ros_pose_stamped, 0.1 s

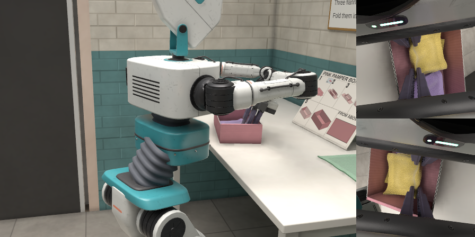R 453 4 40, -22 27 -94, 75 -57 -34, 10. L 505 72 40, -32 14 -94, -75 57 34, 8. Base. Camera -733 -1057 536, 58 77 -27, 80 -60 1
right_pose: {position: {x: 0.4527, y: 0.0039, z: 0.0402}, orientation: {x: -0.884, y: -0.431, z: 0.040, w: 0.174}}
right_gripper: {position: 0.0097}
left_pose: {position: {x: 0.5047, y: 0.0721, z: 0.0397}, orientation: {x: 0.442, y: -0.879, z: -0.136, w: 0.116}}
left_gripper: {position: 0.0081}
base: {forward: 0.0000, left: 0.0000, turn_left: 0.000}

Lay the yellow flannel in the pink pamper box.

right_pose: {position: {x: 0.4510, y: 0.0054, z: 0.0412}, orientation: {x: -0.884, y: -0.432, z: 0.036, w: 0.174}}
right_gripper: {position: 0.0277}
left_pose: {position: {x: 0.5031, y: 0.0736, z: 0.0407}, orientation: {x: 0.442, y: -0.879, z: -0.136, w: 0.116}}
left_gripper: {position: 0.0297}
